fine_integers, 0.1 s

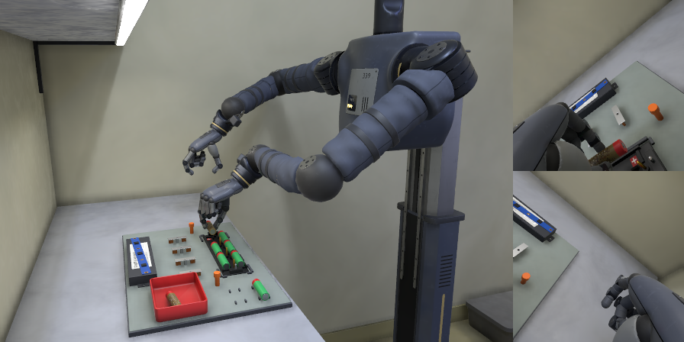R 460 -356 154, 0 0 -100, 100 -1 0, 37, tips 15 11 113, 15 83 114, 7 44 74, -10 40 66, -21 39 60. L 487 -137 67, 17 0 -98, -98 1 -17, 4, tips 15 -34 124, 15 -61 125, 7 -45 63, -10 -42 56, -22 -42 51. Base. Camera 716 955 477, -30 -92 -23, -95 31 -1
45973,-35567,15423,22306,22111,17,3708,1527,1115,11279,1495,8264,11354,655,4383,7415,-964,4028,6626,-2142,3924,5966,48708,-13740,6659,-21188,21438,-1917,375,1494,-3410,12394,1545,-6064,12538,664,-4506,6281,-1002,-4237,5615,-2202,-4193,5109,0,0,0

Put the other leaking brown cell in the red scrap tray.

45972,-35571,15413,22305,22113,16,3761,1509,1059,11251,1525,8233,11283,656,4384,7426,-970,4028,6557,-2081,3928,5905,48659,-13757,6871,-21185,21449,-1890,0,1691,-5157,11778,1839,-4349,11905,659,-4506,6269,-1016,-4206,5622,-2163,-4183,5117,-4,0,3
